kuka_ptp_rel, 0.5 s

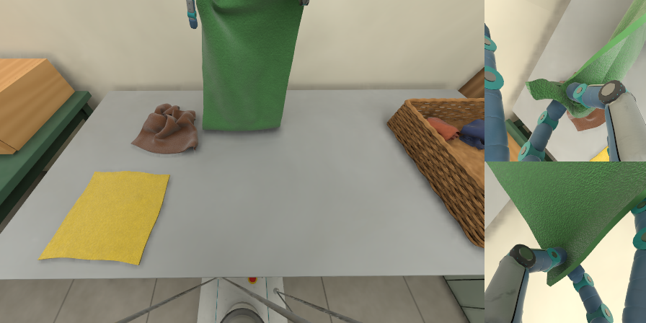R joints 58 27 -49 85 21 -74 57, 647 -119 401, 76 2 -65, 65 3 76, 1, tips 0 -7 121, 75 0 122, 0 7 120, -83 0 119. L joints 93 27 -93 68 72 -60 146, 641 80 402, 52 2 -85, -19 -97 -14, 4, tips 0 11 121, 83 0 119, 0 -6 120, -76 0 121. Torso joints 681. Base. Head 0 54. Camera 149 0 485, 58 0 -81, 0 -100 0

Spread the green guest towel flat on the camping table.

R: PTP_REL {A1 -6.40, A2 0.79, A3 -1.96, A4 7.05, A5 -3.72, A6 -2.32, A7 3.57}
R: GRIP(0.0)
L: PTP_REL {A1 -2.18, A2 0.73, A3 -2.76, A4 7.70, A5 -2.48, A6 -0.08, A7 7.38}
L: GRIP(0.0)
